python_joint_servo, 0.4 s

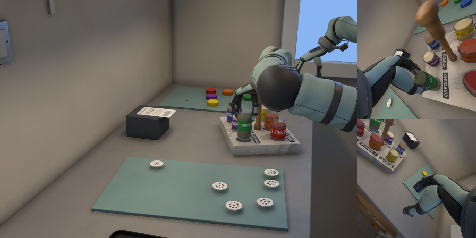R joints 88 70 -51 85 117 -82 22, 631 -239 146, 0 0 -100, 80 61 0, 54, tips 13 6 105, 20 72 105, 5 73 105. L joints 109 67 -83 105 94 -82 92, 603 162 111, 1 0 -100, -100 0 -1, 36, tips 14 -15 104, 21 -63 105, 5 -65 105. Torso joints 157. Base. Camera -95 1113 530, 67 -65 -35, -70 -72 -1
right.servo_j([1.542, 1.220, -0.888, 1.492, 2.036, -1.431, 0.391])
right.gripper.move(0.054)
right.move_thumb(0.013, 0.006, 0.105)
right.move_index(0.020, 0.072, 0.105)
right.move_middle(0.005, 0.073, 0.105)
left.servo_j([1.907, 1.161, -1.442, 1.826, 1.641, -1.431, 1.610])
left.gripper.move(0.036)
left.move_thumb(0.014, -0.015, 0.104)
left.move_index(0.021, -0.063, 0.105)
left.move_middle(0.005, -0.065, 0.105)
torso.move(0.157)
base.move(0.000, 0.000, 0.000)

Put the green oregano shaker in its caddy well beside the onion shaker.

right.gripper.move(0.055)
right.move_thumb(0.013, 0.005, 0.105)
left.servo_j([1.889, 1.155, -1.445, 1.825, 1.616, -1.416, 1.613])
left.gripper.move(0.022)
left.move_thumb(0.015, -0.035, 0.099)
left.move_index(0.020, -0.054, 0.103)
left.move_middle(0.005, -0.052, 0.102)
base.move(0.000, 0.000, 0.001)
